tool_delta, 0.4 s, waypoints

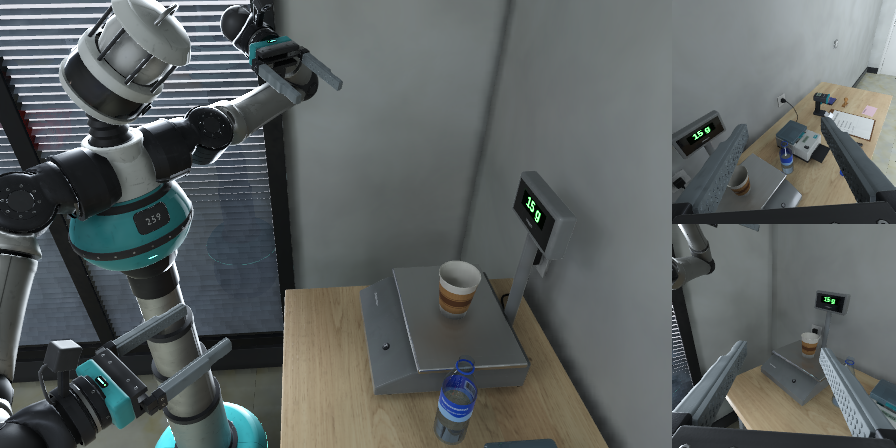R -182 463 409, 62 7 78, 78 5 -62, 80. L -35 265 760, 65 29 -70, -74 1 -67, 80. Camera 891, 0 58 81, 100 0 0

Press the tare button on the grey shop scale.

R500500500 L435463615490484503500
